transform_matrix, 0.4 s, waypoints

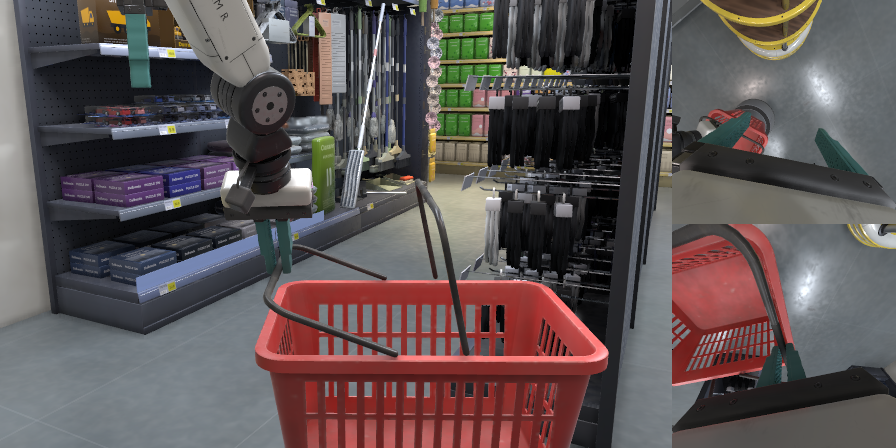R 689 52 703, 17 42 -89, -95 31 -3, 11. L 521 212 956, 0 0 -100, 0 100 0, 110. Camera 544 -754 943, 27 94 -22, 96 -28 -1
right matrix: -0.267 -0.949 0.166 0.689 -0.849 0.313 0.425 0.052 -0.455 -0.027 -0.890 0.703; gripper: 0.011
left matrix: -1.000 -0.001 -0.002 0.521 -0.001 1.000 -0.001 0.212 0.002 -0.001 -1.000 0.956; gripper: 0.110

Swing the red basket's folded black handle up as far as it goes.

right matrix: -0.128 -0.925 0.358 0.718 -0.805 0.308 0.507 0.041 -0.579 -0.224 -0.784 0.756; gripper: 0.007
left matrix: -1.000 -0.001 -0.001 0.521 -0.001 1.000 0.000 0.212 0.001 0.000 -1.000 0.956
